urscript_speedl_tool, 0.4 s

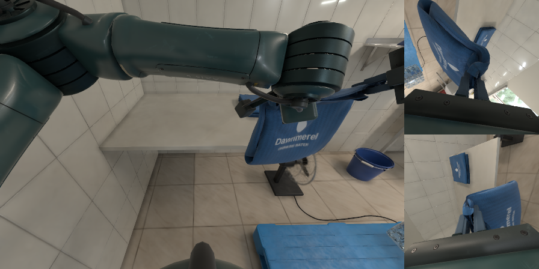R 416 127 379, -11 60 79, 15 80 -59, 9. L 202 134 323, 44 49 75, -14 -79 60, 11. Base. Head 0 36. Camera 1303, 0 59 81, 100 0 0

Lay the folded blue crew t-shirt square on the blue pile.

speedl(in_tool([0.000, 0.000, 0.000, 0.00, 0.00, 0.00]), a=5) # right
rq_move(239) # right
speedl(in_tool([0.000, 0.000, 0.000, 0.00, 0.00, 0.00]), a=5) # left
rq_move(236) # left
set_base([0.215, 0.001, -0.086])
set_head([0.00, 0.00])
